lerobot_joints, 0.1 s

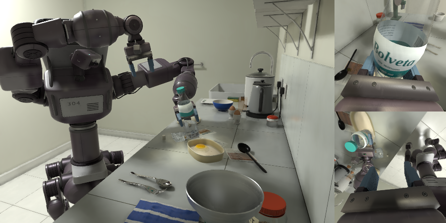R joints 157 26 -78 80 -58 84 96, 557 224 370, -2 21 -98, -10 -97 -21, 64. L joints -49 94 61 133 -24 -23 -79, 622 398 161, 93 -26 -26, -33 -91 -26, 60. Torso joints 88. Camera 1452 -59 449, -89 38 -26, 40 92 -2
{"right_j1.pos": 156.8, "right_j2.pos": 25.8, "right_j3.pos": -77.7, "right_j4.pos": 80.0, "right_j5.pos": -57.8, "right_j6.pos": 84.0, "right_j7.pos": 96.3, "right_grip.pos": 68, "left_j1.pos": -48.9, "left_j2.pos": 93.7, "left_j3.pos": 61.2, "left_j4.pos": 132.8, "left_j5.pos": -23.8, "left_j6.pos": -22.7, "left_j7.pos": -79.0, "left_grip.pos": 64, "t1.pos": 87.6}

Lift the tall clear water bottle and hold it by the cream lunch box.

{"right_j1.pos": 156.0, "right_j2.pos": 22.9, "right_j3.pos": -77.6, "right_j4.pos": 75.7, "right_j5.pos": -58.9, "right_j6.pos": 83.4, "right_j7.pos": 115.2, "right_grip.pos": 66, "left_j1.pos": -50.9, "left_j2.pos": 96.2, "left_j3.pos": 63.0, "left_j4.pos": 134.4, "left_j5.pos": -21.9, "left_j6.pos": -24.4, "left_j7.pos": -82.4, "left_grip.pos": 61, "t1.pos": 87.4}
